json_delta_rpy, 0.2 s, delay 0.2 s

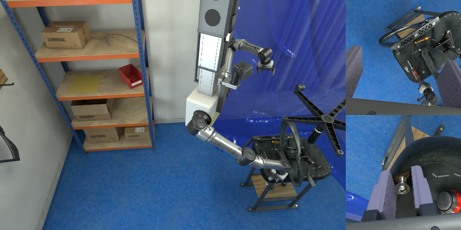R 635 -28 98, 0 0 -100, -95 30 0, 23. L 282 451 640, 25 22 -94, 97 -9 24, 94. Base. Camera 385 -1086 1585, -37 60 -72, 86 51 -1

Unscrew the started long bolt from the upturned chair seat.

{"right": {"position": {"x": 0.4, "y": 0.2, "z": 0.1}, "rotation": {"roll": 0.0, "pitch": 0.0, "yaw": 20.8}, "grip": 0.14}}
